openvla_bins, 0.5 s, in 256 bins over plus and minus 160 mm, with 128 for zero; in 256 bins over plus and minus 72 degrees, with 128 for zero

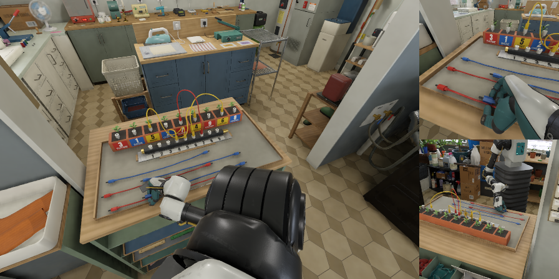R -253 244 735, -50 76 42, -37 -62 70, 10, tips 18 29 106, 18 65 108, 6 44 72, -10 40 63, -22 41 57. Base. Head -66 45. Camera 704, 0 -71 -71

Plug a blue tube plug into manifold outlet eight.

128 129 130 128 128 128 23 128 128 128 128 127 128 129 128 129 127 128 130 128 128 129 128 128 128 128 128
